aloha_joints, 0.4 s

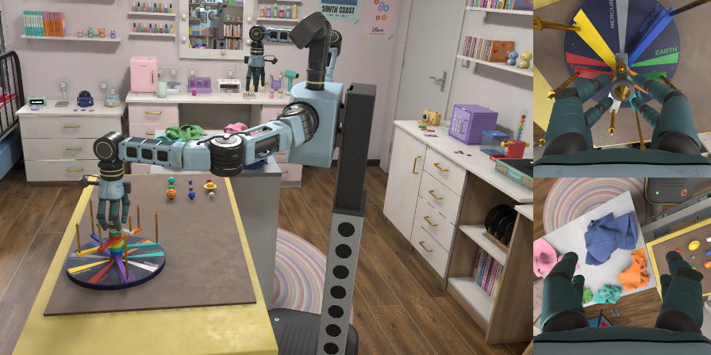R joints 15 130 -8 102 -50 91 94, 354 -442 371, 0 0 -100, 0 100 0, 112, tips 19 -66 131, 19 66 131, -19 66 131, -19 -66 131. L joints 74 64 -70 62 -99 91 -85, 512 520 140, 1 0 -100, 15 -99 0, 30, tips 19 23 131, 19 -23 131, -19 -21 131, -19 22 131. Torso joints 723. Base. Camera -133 1639 766, 18 -92 -36, -98 -22 5
[1.287, 1.112, -1.229, 1.078, -1.723, 1.584, -1.475, 0.27, 0.019, 0.023, 0.131, 0.019, -0.023, 0.131, -0.019, -0.021, 0.131, -0.019, 0.022, 0.131, 0.259, 2.262, -0.140, 1.783, -0.881, 1.588, 1.646, 1.00, 0.019, -0.066, 0.131, 0.019, 0.066, 0.131, -0.019, 0.066, 0.131, -0.019, -0.066, 0.131, 0.723, 0.000, 0.000, 0.000]

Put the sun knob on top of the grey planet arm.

[1.296, 1.112, -1.227, 1.076, -1.725, 1.595, -1.477, 0.25, 0.019, 0.022, 0.131, 0.019, -0.022, 0.131, -0.019, -0.022, 0.131, -0.019, 0.023, 0.131, 0.260, 2.262, -0.140, 1.783, -0.882, 1.588, 1.646, 1.00, 0.019, -0.066, 0.131, 0.019, 0.066, 0.131, -0.019, 0.066, 0.131, -0.019, -0.066, 0.131, 0.723, 0.000, 0.000, 0.000]
